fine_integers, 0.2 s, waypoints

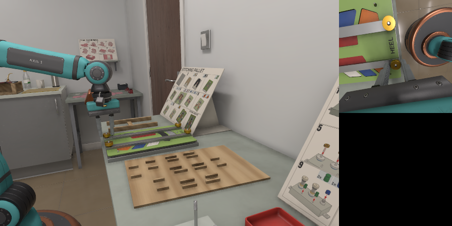R 399 -196 52, 0 -1 -100, -98 22 0, 32. Camera 112 -980 310, 58 78 -24, 79 -61 -4
39928,-19563,5166,19629,-24501,83,3189

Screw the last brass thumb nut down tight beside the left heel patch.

39929,-19501,5125,14579,-27781,53,1489
